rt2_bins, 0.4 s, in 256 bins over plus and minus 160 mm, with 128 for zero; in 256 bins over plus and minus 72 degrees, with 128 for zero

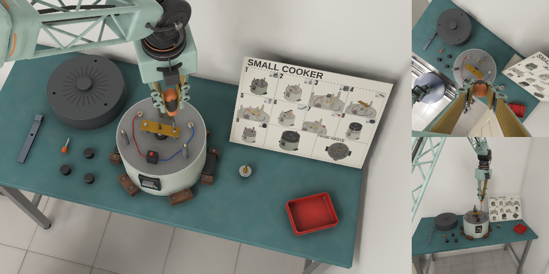R 723 -458 1124, 2 1 -100, 48 -88 0, 31. Base. Camera 168 -679 2141, 43 10 -90, 24 -97 0

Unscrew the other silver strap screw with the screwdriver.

0 128 130 129 128 127 67 255 128 128 128
